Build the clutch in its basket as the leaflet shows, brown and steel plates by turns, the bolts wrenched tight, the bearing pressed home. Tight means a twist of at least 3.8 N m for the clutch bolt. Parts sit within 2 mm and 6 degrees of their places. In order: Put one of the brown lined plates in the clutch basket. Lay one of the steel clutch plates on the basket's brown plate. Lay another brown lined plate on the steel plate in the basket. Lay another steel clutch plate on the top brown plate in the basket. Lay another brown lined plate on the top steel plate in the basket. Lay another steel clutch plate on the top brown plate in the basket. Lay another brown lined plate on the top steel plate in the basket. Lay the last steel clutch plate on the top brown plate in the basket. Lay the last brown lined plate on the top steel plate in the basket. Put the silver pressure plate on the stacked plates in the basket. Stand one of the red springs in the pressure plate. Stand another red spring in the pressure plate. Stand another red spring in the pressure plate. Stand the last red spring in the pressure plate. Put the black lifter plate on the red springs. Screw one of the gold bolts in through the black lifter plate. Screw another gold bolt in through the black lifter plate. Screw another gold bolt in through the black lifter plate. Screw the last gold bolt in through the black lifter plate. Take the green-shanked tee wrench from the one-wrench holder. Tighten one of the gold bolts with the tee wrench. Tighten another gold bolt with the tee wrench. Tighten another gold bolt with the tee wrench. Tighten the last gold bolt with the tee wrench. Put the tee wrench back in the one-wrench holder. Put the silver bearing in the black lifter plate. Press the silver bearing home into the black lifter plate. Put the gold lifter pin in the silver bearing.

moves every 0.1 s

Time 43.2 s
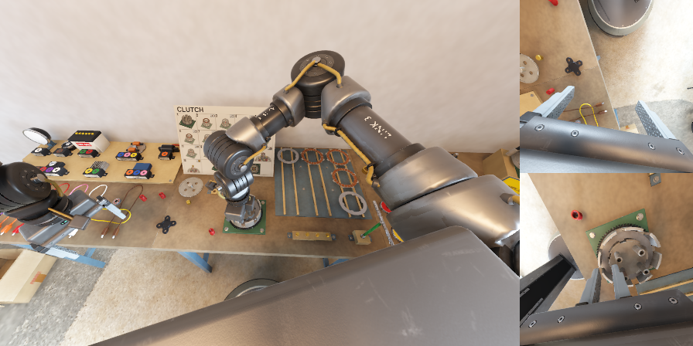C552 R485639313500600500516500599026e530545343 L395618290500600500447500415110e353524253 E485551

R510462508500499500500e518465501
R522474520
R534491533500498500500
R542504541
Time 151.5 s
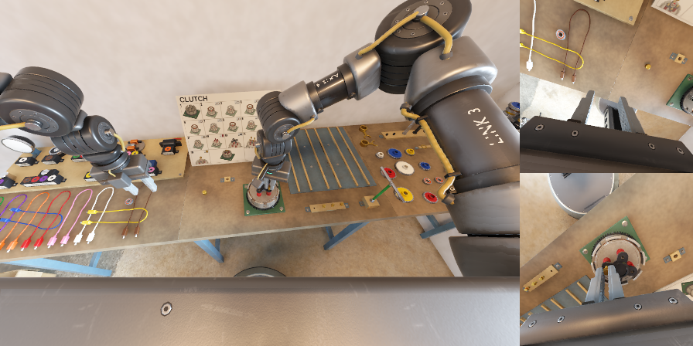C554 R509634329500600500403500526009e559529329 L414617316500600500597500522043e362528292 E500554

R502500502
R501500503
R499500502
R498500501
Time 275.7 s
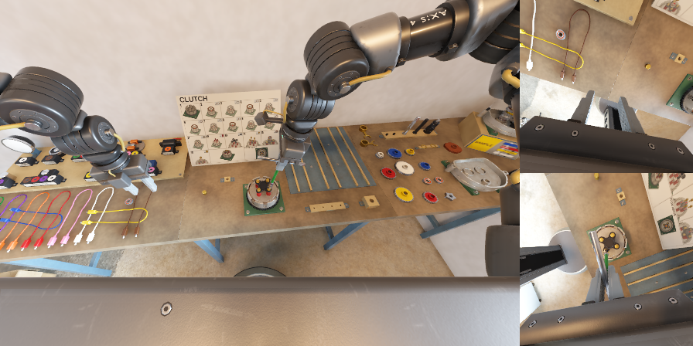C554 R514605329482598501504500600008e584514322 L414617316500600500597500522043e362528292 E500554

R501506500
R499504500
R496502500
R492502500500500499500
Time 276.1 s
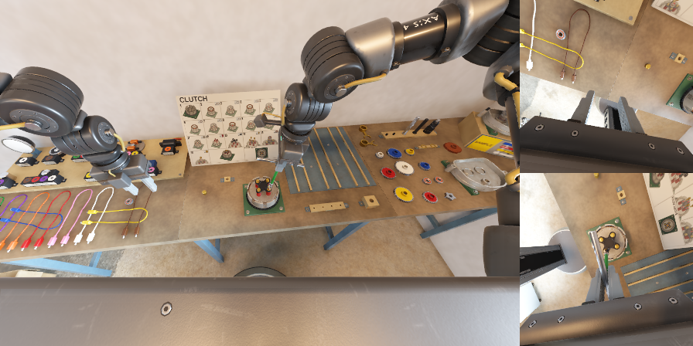C554 R513607330483599501504500600008e583516323 L413617316500600500597500522043e361528292 E500554

R487502500500500495500
R486500501500500490500
R487500501500500489500
R490501500500500491500
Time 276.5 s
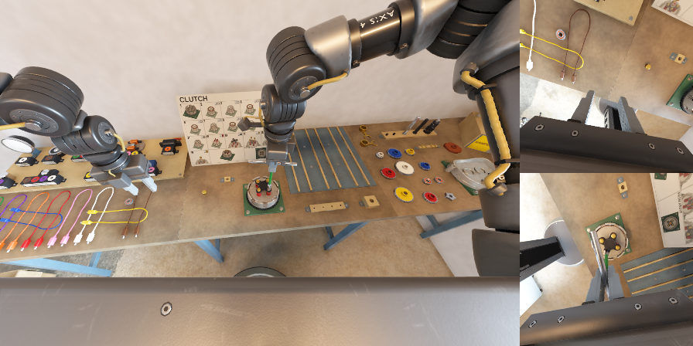C554 R509608330498600500504500600008e569513323 L414617316500600500597500522043e362528292 E500554

hold
hold
hold
R501501501500503500540
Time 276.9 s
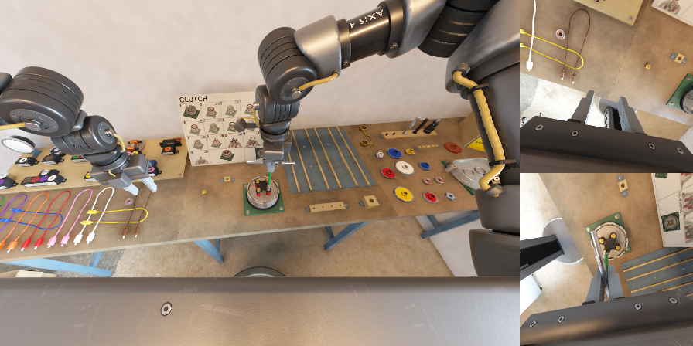C554 R508608330499600500505500600008e564513323 L413617316500600500597500522043e361528292 E500554

R500501500500507499540
R499501500500516500540
R500500500500525500540e501500500
R502499499500535500540
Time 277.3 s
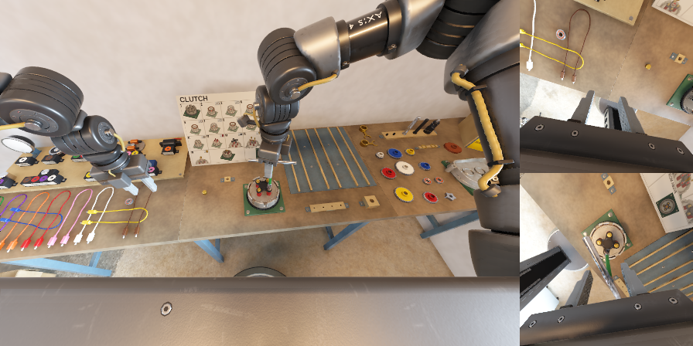C554 R508608330500600500533500594058e565513323 L414617316500600500597500522043e362528292 E500554

R501498499500543500529
R500499500500546500500
R500500500500546500500
R500500500500540500500
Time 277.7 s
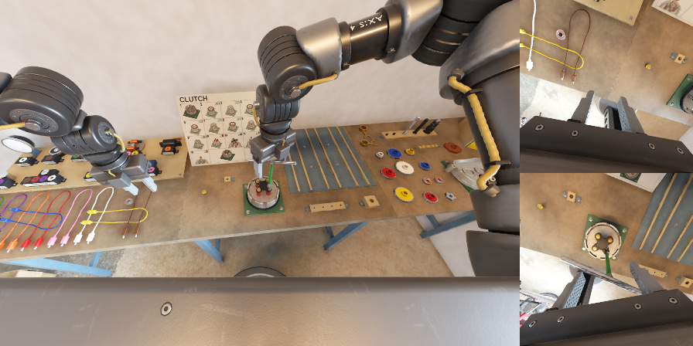C554 R508607330500600500584500554080e566516325 L414617316500600500597500522043e362528292 E500554

R500500500500535500500
R500500499500532500500
R500500499500531500500e499499500
R500500500500531500500e496490496
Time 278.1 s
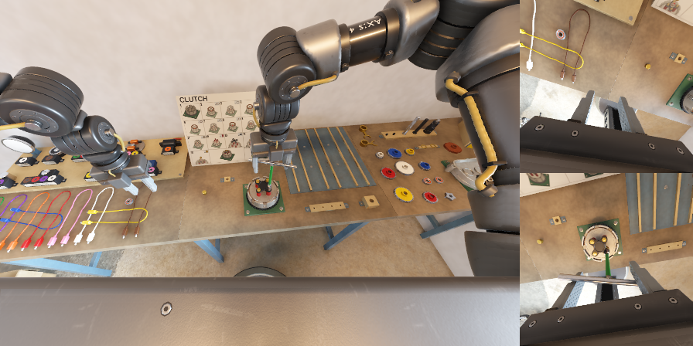C554 R508608329500600500599500511080e566518325 L414617316500600500597500522043e362528292 E500554

R500500500500533500500
R500500500500535500500
R501500501500536500500
R501500502500529500500
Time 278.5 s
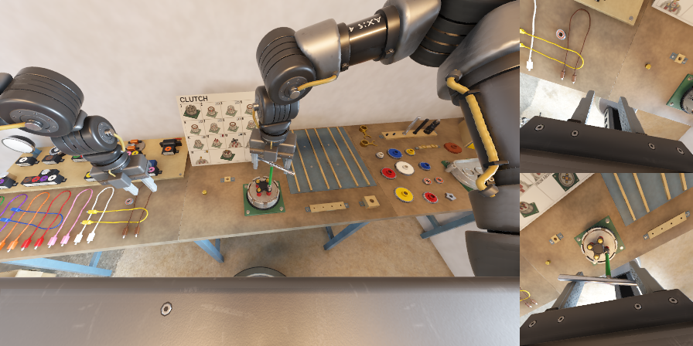C554 R508608329500600501598500479080e566517325 L414617316500600500597500522043e362528292 E500554

hold
R501500501
hold
R501500501499519500500
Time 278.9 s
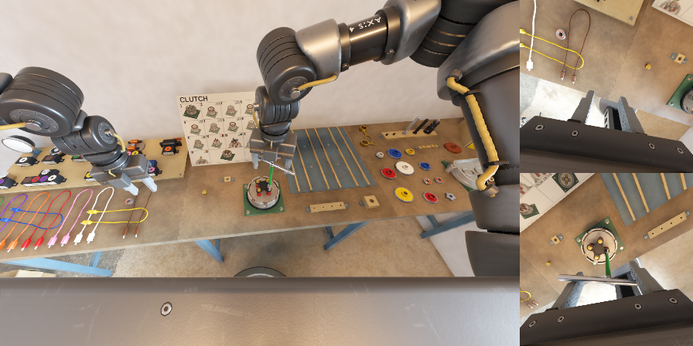C554 R508608329500600501598500480080e566517325 L414617316500600500597500522043e362528292 E500554

hold
R501500501499506500500e499498499
R501500500500483500500
R500500499500465500470
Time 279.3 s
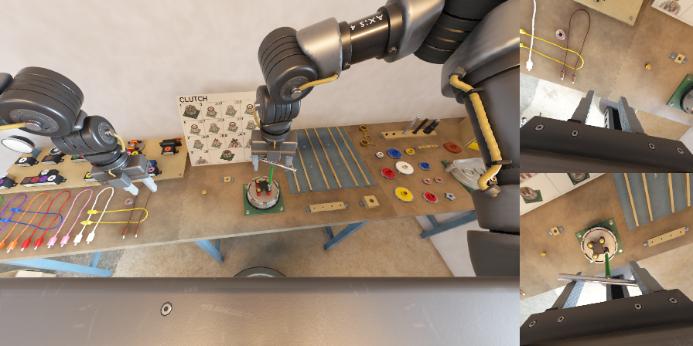C554 R509608330500600501600500505080e566515324 L414617316500600500597500522043e362528292 E500554

R499500499500453500500
R499500500500447500460e495491496 L500500500
R499500500500445499461
R499499500500449500462 L499500499
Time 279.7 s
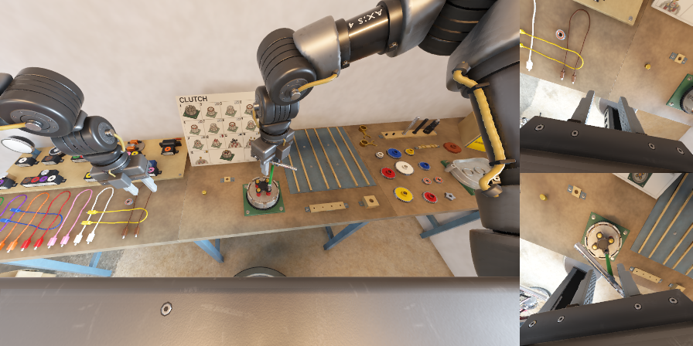C554 R508608330500600500566500575031e564512323 L413617316500600500597500522043e362528292 E500554

R500500500500460500500
R500500499500474500476
R501500499500489500500
L501500501
